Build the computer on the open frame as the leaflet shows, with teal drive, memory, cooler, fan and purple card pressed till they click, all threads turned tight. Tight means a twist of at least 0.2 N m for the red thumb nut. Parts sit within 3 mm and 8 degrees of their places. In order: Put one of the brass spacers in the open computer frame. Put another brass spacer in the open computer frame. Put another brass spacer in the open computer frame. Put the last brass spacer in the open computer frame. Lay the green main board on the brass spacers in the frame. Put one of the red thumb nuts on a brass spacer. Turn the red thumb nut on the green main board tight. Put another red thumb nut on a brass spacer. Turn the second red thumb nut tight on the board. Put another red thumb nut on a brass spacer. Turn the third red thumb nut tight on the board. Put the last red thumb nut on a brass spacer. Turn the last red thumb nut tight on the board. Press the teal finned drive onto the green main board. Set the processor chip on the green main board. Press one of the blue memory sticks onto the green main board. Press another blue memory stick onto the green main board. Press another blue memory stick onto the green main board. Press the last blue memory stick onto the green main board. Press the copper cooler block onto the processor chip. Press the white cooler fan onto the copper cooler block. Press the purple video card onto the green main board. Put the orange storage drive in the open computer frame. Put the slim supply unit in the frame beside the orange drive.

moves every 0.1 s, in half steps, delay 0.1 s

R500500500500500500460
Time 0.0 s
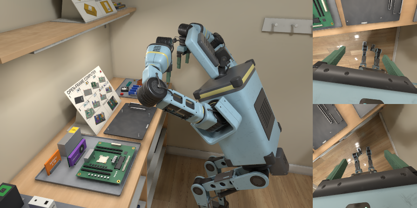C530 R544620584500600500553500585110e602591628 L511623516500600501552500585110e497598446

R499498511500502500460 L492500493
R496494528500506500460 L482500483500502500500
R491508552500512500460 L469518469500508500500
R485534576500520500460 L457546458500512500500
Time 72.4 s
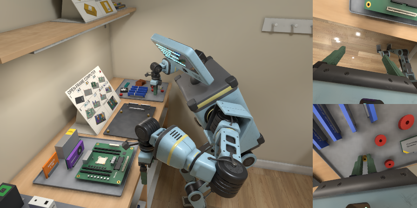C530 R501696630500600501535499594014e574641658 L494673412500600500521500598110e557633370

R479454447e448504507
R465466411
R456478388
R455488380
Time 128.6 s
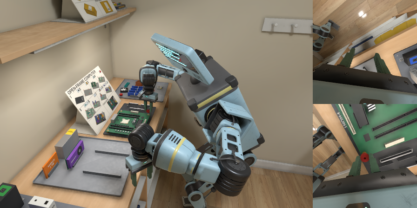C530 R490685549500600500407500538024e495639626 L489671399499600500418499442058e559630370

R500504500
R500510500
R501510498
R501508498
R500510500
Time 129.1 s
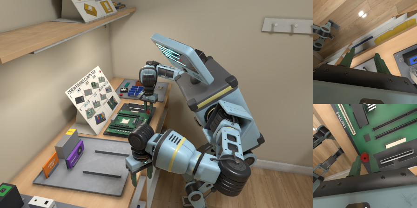C530 R490686549500600500408500538024e495640626 L489671399499600500418499442058e559630370

R499510502
R500506500
R500504500500508500500
R500502500500548500500
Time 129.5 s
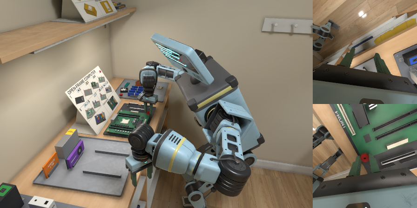C530 R491688549500600500408500538024e495641626 L489671399499600500418499442058e559630370

R500502500500592500500e501494503
R500502500500612500500
R500502500500614500500
R500502500500614500500e500496500
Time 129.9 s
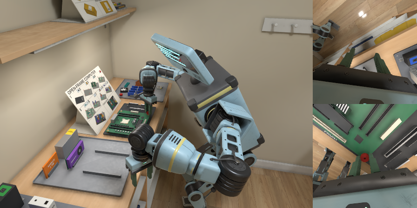C530 R491688549500600500451500587024e495640626 L489672399499600500418499442058e559630370

R500502500500616500500
R500502500500616500500
R500502500500616500500e500496500
R500502500500616500500
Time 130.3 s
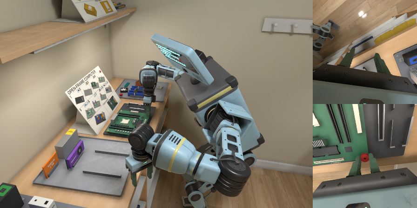C530 R491688549500600500523500597024e495640626 L489671399499600500418499442058e559631370

R500502500500616500500
R500502500500616500500e500496500
R500502500500616500500
R500502500500614500500
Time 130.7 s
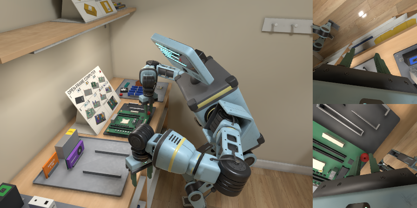C530 R491688548500600500589500546024e495639626 L489671399499600500418499442058e559630370

R500502500500614500500e500492500
R500500500500616500500
R500500500500616500500
R500500500499616502500
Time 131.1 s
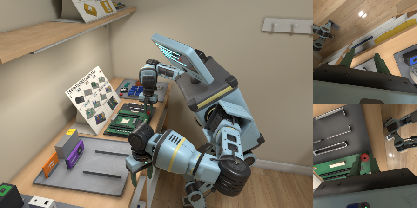C530 R490688548500600500593500464024e495637626 L489672399499600500418499442058e559630370

R500500500499616502500e501496498
R500500500500616500500
R500500500500616500500
R500500500500616500500e500492500
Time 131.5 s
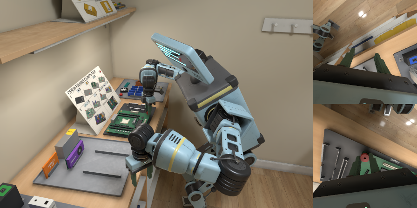C530 R490688549500600500534500406024e495637626 L488671399499600500418499442058e559630370

R500500500500616500500
R500500500500614500500
R500500500498614499500
R500500500498612499500e503494504
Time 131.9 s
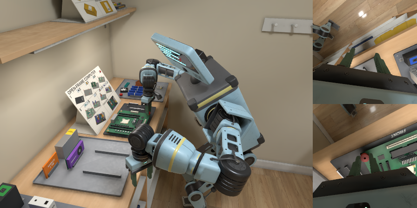C530 R490688549500600500451500413024e495636626 L489672399499600500418499442058e559630370

R500500500499578502500
R500500500499532502500
hold
hold
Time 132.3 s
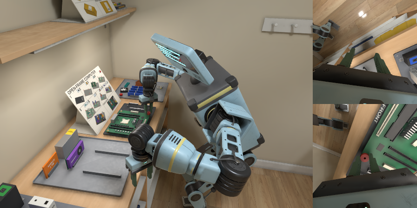C530 R490688549500600500412500452024e495636626 L489671399499600500418499442058e559630370

R500500500500500500510
hold
hold
hold
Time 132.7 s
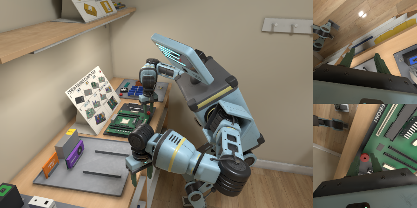C530 R490688549500600500412500453034e495636626 L489671399499600500418499442058e559630370

R500500500500482500500
R500500500500438500500
R498500499500402500500e499500497
R498500499500388500500
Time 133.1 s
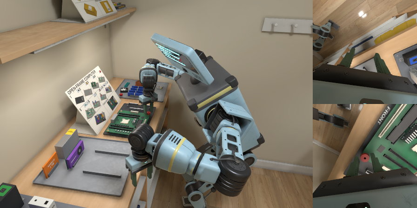C530 R491688549500600500423500436034e495636626 L489671399499600500418499442058e559630370

R500500500500384500500
R502502501500384500500
R500500500499384502500e501498498
R500500500500384500500
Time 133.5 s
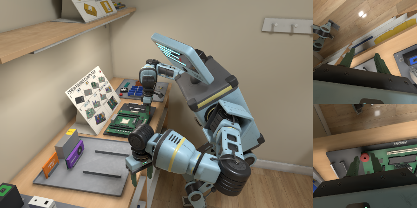C530 R490689549500600500497500400034e495637626 L489672399499600500418499442058e559630370

R500500500500384500500
R500500500500384500500
R500500500500386500500e499500497
R500500500500386500500
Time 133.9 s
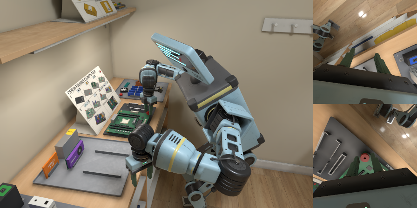C530 R490689549500600500574500433034e495638626 L489671399499600500418499442058e559630370

R500500500500384500500
R500500500500384500500e499502497
R500500500500386500500
R500500500500386500500
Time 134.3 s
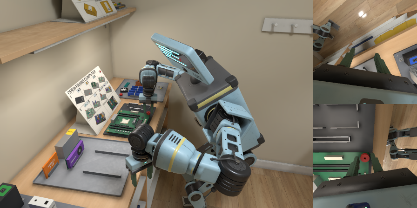C530 R490689548500600500598500522034e495638626 L489672399499600500418499442058e559630370

R500500500500384500500e500502500
R500500500500384500500
R500500500500384500500
R500500500500386500500e500502500
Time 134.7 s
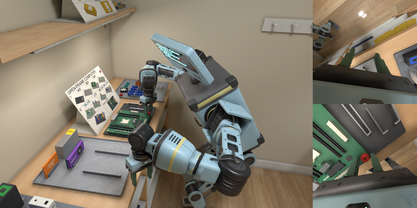C530 R490688548500600500547500588034e495640626 L489671399499600500418499442058e559630370

R500500500500386500500
R500500500502384501500
R500500500502384501500e499500502
R500500500500384500500
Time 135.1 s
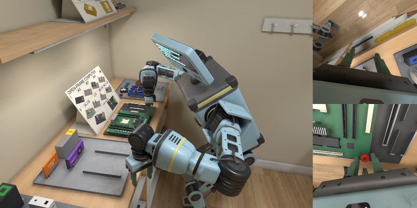C530 R490689548500600500475500597034e495640626 L489671399499600500418499442058e559630370

R500500500500384500500
R500500500500396500466e501502503
R500500500502438501500
R500500500502478501500
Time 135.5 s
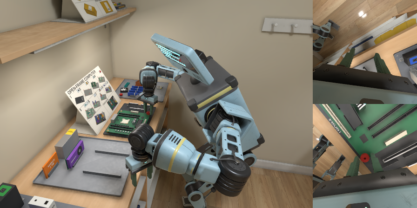C530 R490689548500600499412500547027e495641626 L489671399499600500418499442058e559631370

hold
R500500500500512500500
R500500500500554500500
R500500500500594500500
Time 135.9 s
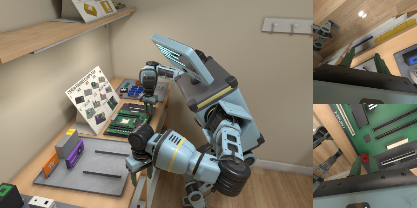C530 R490689548500600500411500545023e495640626 L489671399499600500418499442058e559631370

R500500500500612500500e500492500
R500500500500614500500
R500500500498614499500
R500500500498616499500
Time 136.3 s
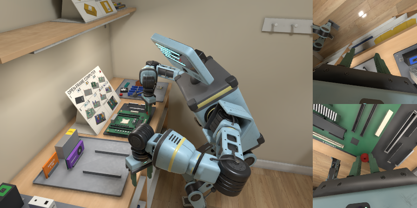C530 R490689548500600500462500593023e495640626 L488671399499600500418499442058e559630370

R500500500500616500500e500494500
R500500500499616502500
R500500500499614502500
R500500500500614500500e500494500
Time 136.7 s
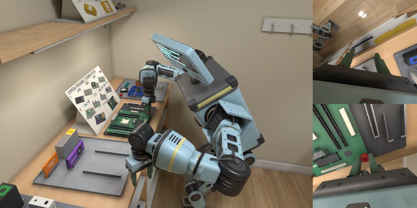C530 R490689549500600500545500589023e495639626 L489671399499600500418499442058e559630370

R500500500500616500500
R500500500499616502500
R500500500499616502500
R500500500499616502500e501494498
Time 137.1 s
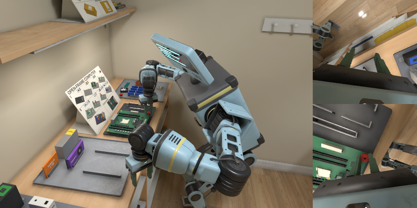C530 R491689549500600500597500525023e495639626 L489671399499600500418499442058e559630370

R500500500499616502500
R498500499499616502500
R498500499499616502500e501494503
R498500499499616502500
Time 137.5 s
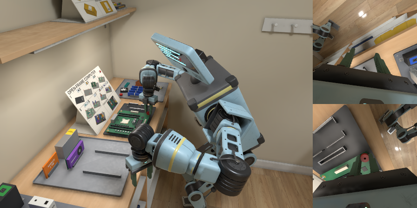C530 R491689549500600500582500443023e495638626 L489671399499600500418499442058e559630370

R498500499500614500500
R498500499500616500500e500494500
R498500499499616502500
R498500499499614502500
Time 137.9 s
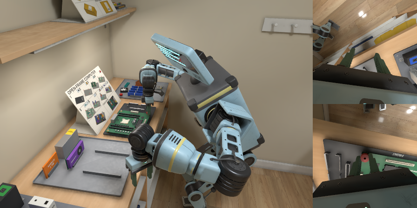C530 R491689549501600500510500401023e495637626 L489671399499600500418499442058e559630370

R498500499500616500500e500494500
R498500499500616500500
R498500499500610500500
R498500499500574500500
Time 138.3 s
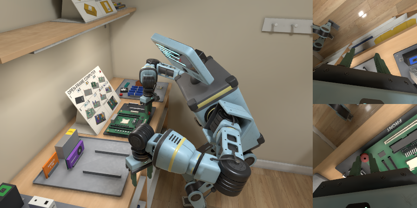C530 R491689548500600500432500427023e495636626 L489671399499600500418499442058e559630370

hold
hold
R500500500500500500500
hold
hold
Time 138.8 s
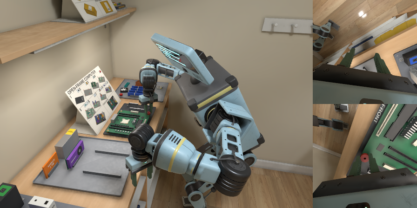C530 R491689548500600500412500453023e495636626 L489671399499600500418499442058e559630370

R498500499500500500511
hold
hold
hold
R502500501500494500500
